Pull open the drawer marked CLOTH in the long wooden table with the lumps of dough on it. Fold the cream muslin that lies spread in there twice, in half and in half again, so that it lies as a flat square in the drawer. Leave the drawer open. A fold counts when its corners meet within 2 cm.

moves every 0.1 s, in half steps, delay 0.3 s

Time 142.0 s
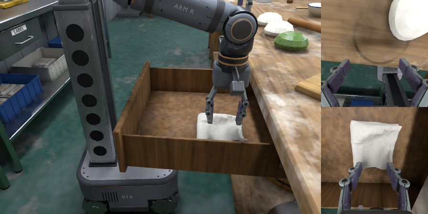C533 R541587380500600500599500486059e466497384 L591552532500600500501500400106e510500532

R518540595499508498500
R510548577499508498500
R498550545
R490546520
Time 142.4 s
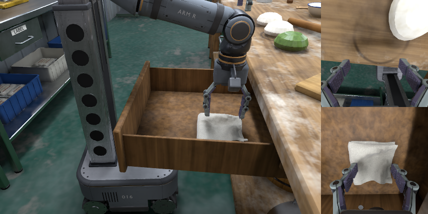C533 R544593395500600500598500482088e469504398 L591552532500600500501500400106e510500532

R489534506
R492522501
R494510500
R496504501
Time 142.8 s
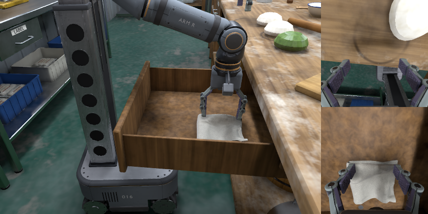C533 R543601399500600500598500480088e471506405 L591552532500600500501500400106e510501532

hold
R497496499
R497478499
R498458492500500500497
